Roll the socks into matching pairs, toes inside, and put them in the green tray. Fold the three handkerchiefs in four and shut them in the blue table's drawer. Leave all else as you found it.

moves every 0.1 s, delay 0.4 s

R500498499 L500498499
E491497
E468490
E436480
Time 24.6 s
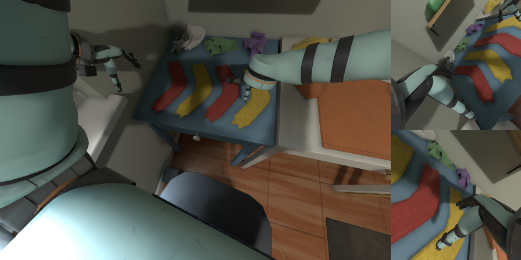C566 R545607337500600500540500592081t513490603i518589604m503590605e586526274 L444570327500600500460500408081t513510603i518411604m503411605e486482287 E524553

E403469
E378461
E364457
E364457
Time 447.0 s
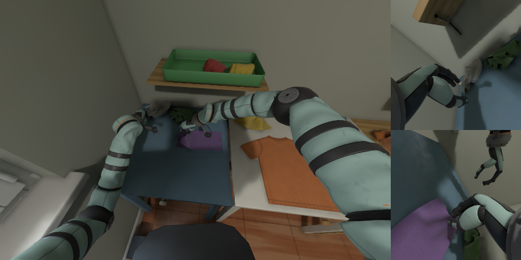C550 R492633359493598521401492506000t513534603i518546604m503546604e561549310 L443615362494593537517537409035t513484605i518437605m503437605e430616261 E497541

R488509499499500498500
R489509499499500498500t500504499
R490509499499500498500t500502500
R490510499499500498500t500503499
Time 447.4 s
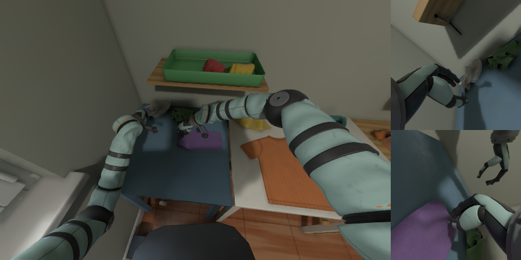C550 R488636359496598520400494506000t513534603i518546604m503546604e554552309 L443615362494593537517537409035t513484605i518437605m503437605e430616261 E497541

R490510500498500499500
R491510500497500499500t500504499
R492508499498500499500t500505498i499496499m500498499
R495504499499501498500t500507498
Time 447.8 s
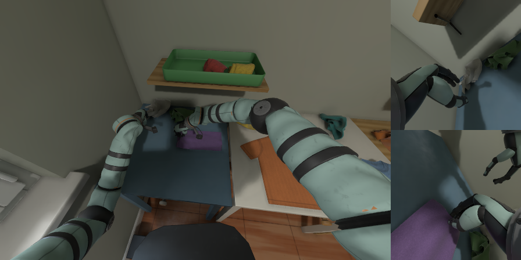C550 R484640359498598518400497506000t513534603i518546604m503546604e549556308 L443615362494593537517537409035t513484605i518437605m503437605e430616261 E497541

R498500499500501497500i499495498m501497499
R500499498500500495500t500505499i500497499m501499500
R500498498500500493500t500498500i500501500m500502500
R500497498499500492500t500494501i501504501m500505501
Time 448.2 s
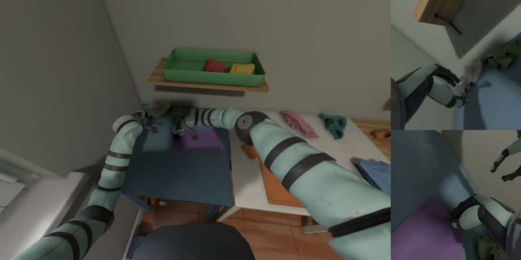C550 R479646360501599514400500506000t513534603i518546604m503546604e539565304 L443615362494593537517537409035t513484605i518437605m503437605e430616260 E497541

R500497498499500491500
R501498498500500492500t500491501i500507501m500507501e480524482
R501497497500500494500t500496500i500503500m500502500e482525481
R503497496500500496500t500493500i500507500m500506500e492508492
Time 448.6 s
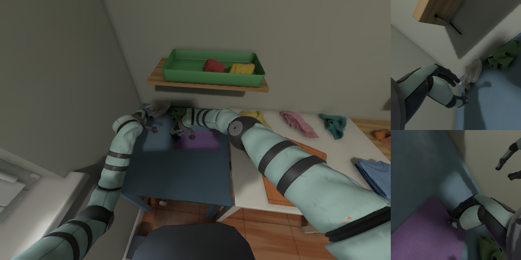C550 R479646360509599513401508507001t513533604i517547605m504547605e534566302 L443615362494593537517537409035t513484605i518437605m503437605e430616261 E497541

R502497496501500497500t500499500i500501500m500501500e503492505
Rt500494500i500506500m500506500
R503498497500500501500t500498500i500502500m500502500
R504498498500500502500t500493500i500507500m500507500
